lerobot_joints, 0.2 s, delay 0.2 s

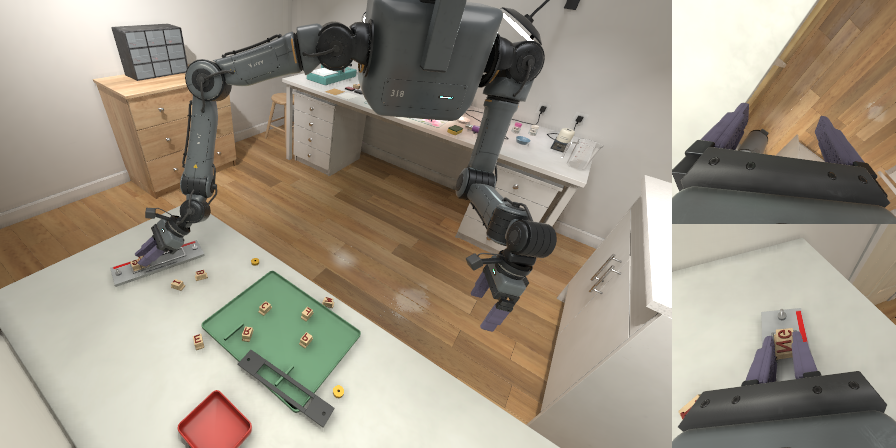R joints 5 76 -77 73 16 -41 -53, 266 -772 845, 37 -71 -59, -83 -54 12, 25. L joints 15 -6 -11 93 11 -104 80, 520 125 977, 8 -12 -99, -98 19 -10, 94. Torso joints 646. Base. Camera 973 -303 1580, -77 10 -63, 5 99 10
{"right_j1.pos": 5.5, "right_j2.pos": 76.4, "right_j3.pos": -76.7, "right_j4.pos": 73.1, "right_j5.pos": 15.8, "right_j6.pos": -41.1, "right_j7.pos": -53.1, "right_grip.pos": 27, "left_j1.pos": 15.3, "left_j2.pos": -6.2, "left_j3.pos": -10.9, "left_j4.pos": 93.5, "left_j5.pos": 10.8, "left_j6.pos": -104.3, "left_j7.pos": 80.1, "left_grip.pos": 100, "t1.pos": 645.9, "forward.pos": 0.0, "left.pos": 0.0, "turn_left.pos": 0.0}

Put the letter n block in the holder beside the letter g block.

{"right_j1.pos": 5.0, "right_j2.pos": 76.1, "right_j3.pos": -76.6, "right_j4.pos": 72.3, "right_j5.pos": 16.8, "right_j6.pos": -39.5, "right_j7.pos": -51.8, "right_grip.pos": 23, "left_j1.pos": 15.3, "left_j2.pos": -6.3, "left_j3.pos": -10.8, "left_j4.pos": 93.5, "left_j5.pos": 10.7, "left_j6.pos": -104.3, "left_j7.pos": 80.1, "left_grip.pos": 100, "t1.pos": 645.9, "forward.pos": 0.0, "left.pos": 0.1, "turn_left.pos": 0.0}
